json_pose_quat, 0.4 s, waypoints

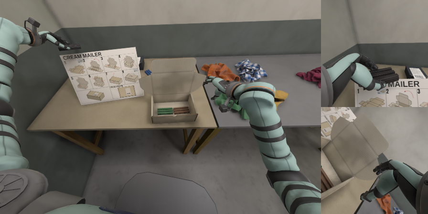R 554 -140 187, 40 15 -90, 78 47 42, 68, tips 13 -1 104, 18 79 106, 3 80 105. L 641 588 319, 52 -43 -74, -73 -68 -11, 38, tips 13 -11 104, 17 -60 105, 3 -64 106. Base. Head 10 44. Camera 154 14 551, 59 12 -80, 17 -98 -3
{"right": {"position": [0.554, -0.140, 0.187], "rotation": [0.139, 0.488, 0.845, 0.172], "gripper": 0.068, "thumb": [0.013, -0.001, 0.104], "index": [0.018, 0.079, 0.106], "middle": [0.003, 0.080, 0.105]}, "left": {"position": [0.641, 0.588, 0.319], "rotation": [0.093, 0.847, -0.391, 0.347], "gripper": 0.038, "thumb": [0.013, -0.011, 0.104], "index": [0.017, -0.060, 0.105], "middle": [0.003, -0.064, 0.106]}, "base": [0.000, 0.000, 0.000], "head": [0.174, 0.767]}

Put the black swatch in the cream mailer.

{"right": {"position": [0.555, -0.140, 0.186], "rotation": [0.140, 0.488, 0.845, 0.171], "index": [0.018, 0.080, 0.106]}, "left": {"position": [0.642, 0.587, 0.319], "rotation": [0.094, 0.847, -0.391, 0.347], "gripper": 0.023, "thumb": [0.013, -0.025, 0.102], "index": [0.016, -0.053, 0.104], "middle": [0.004, -0.055, 0.103]}, "base": [0.005, -0.087, 0.102]}
